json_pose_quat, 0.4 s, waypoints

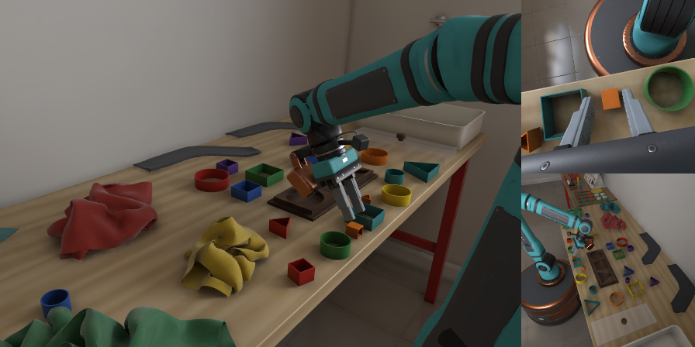R 223 -266 56, -47 16 -87, 31 95 0, 36. Camera 161 527 462, 29 -87 -39, -94 -33 3
{"arm": {"position": [0.223, -0.266, 0.056], "rotation": [0.255, -0.154, -0.954, -0.041], "gripper": 0.036}}

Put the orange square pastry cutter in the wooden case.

{"arm": {"position": [0.223, -0.266, 0.050], "rotation": [0.255, -0.158, -0.953, -0.042]}}
